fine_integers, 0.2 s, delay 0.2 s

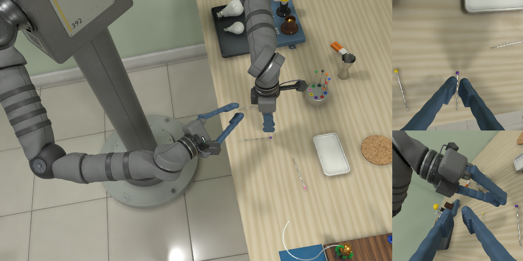R 584 70 160, 9 98 -16, 67 -18 -72, 16. L 653 138 64, 13 -7 -99, 57 -81 13, 4. Camera 1006 -392 1129, -41 31 -86, 74 66 -12
58375,6966,15971,-16736,-5786,-6179,1600,65347,13755,6411,28904,9281,1510,400

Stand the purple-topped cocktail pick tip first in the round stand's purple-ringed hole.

57963,6381,16360,-16664,-5823,-5881,1600,65281,12592,3823,29143,11762,54,700
